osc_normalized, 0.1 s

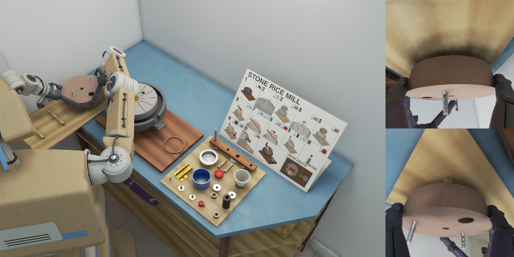R 609 -184 47, 10 51 -85, -98 19 0, 126, tips 0 -86 141, 0 74 147. L 594 -87 47, 36 -55 -75, 84 54 0, 126, tips 0 82 143, 0 -79 145. Base. Camera -657 -392 1229, 63 -12 -77, -18 -98 0

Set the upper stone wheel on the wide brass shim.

[0.003, 0.008, 0.012, 0.000, 0.000, 0.000, -1.00, 0.000, 0.000, 0.000, 0.000, 0.000, 0.000, 0.002, -0.005, 0.010, 0.000, 0.000, 0.000, -1.00, 0.000, -0.008, 0.006, 0.000, 0.000, 0.000, 0.000, 0.000, 0.000]
